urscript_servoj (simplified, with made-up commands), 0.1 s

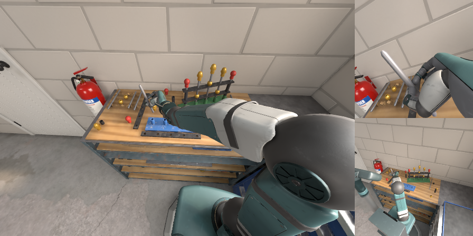R joints -46 5 126 -25 72, 438 445 200, 9 91 -40, 99 -6 8, 2, tips 18 34 107, 19 56 108, 6 45 62. Torso joints 476. Base. Head 13 49. Camera 16 190 595, 64 14 -75, 22 -98 0
servoj([-0.8038, 0.0806, 2.2015, -0.4378, 1.2495])
rq_move(251)
set_thumb([0.018, 0.034, 0.107])
set_index([0.019, 0.056, 0.108])
set_middle([0.006, 0.045, 0.062])
set_torso([0.476])
set_base([0.000, 0.000, 0.0000])
set_head([0.2188, 0.8540])

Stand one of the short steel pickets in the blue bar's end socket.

servoj([-0.8106, 0.0881, 2.2643, -0.5449, 1.3538])
rq_move(255)
set_thumb([0.019, 0.041, 0.103])
set_index([0.021, 0.049, 0.104])
set_middle([0.006, 0.045, 0.063])
